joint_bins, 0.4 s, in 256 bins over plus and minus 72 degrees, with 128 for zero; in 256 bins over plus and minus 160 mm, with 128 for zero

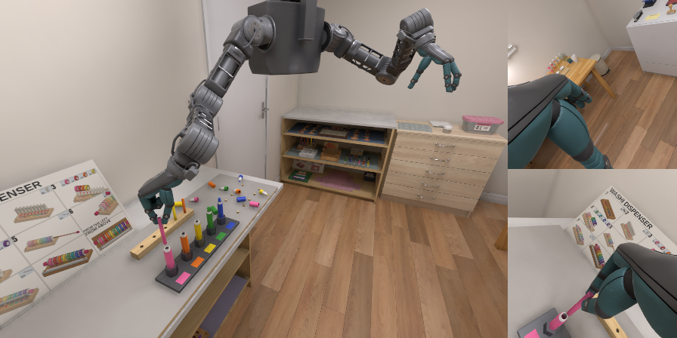R joints 7 42 13 69 -2 -92 97, 371 -737 210, 0 -6 -100, -51 -86 5, 0, tips 16 36 125, 16 55 126, 7 44 66, -10 42 58. L joints 50 39 -42 118 38 -98 49, 543 168 478, 0 0 -100, -100 0 0, 96, tips 15 12 123, 21 -106 124, 4 -106 125, -13 -107 122. Torso joints 727. Base. Camera 893 -798 570, -75 50 -43, 56 83 -1

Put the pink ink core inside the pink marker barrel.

126 127 130 130 128 130 130 0 128 128 128 128 128 128 128 128 128 128 128 128 128 128 128 128 128 128 128 255 128 128 128 128 128 128 128 128 128 128 128 128 128 128 128 128
